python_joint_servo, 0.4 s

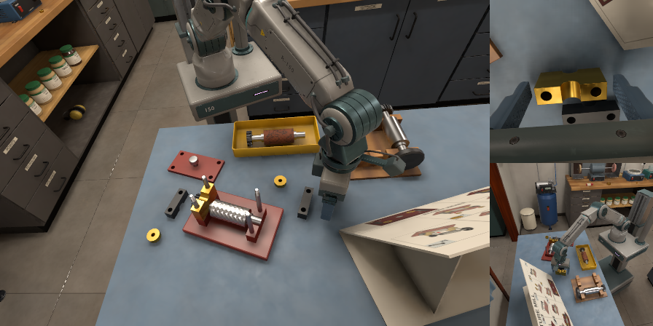R joints -2 49 13 66 -11 65 -34, 698 99 33, 1 -1 -100, 76 -65 1, 91. Torso joints 459. Camera 947 -119 548, -62 11 -77, 32 94 -12
arm.servo_j([-0.038, 0.864, 0.225, 1.156, -0.201, 1.136, -0.591])
arm.gripper.move(0.091)
torso.move(0.459)

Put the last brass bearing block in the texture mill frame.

arm.servo_j([-0.039, 0.870, 0.224, 1.159, -0.202, 1.125, -0.590])
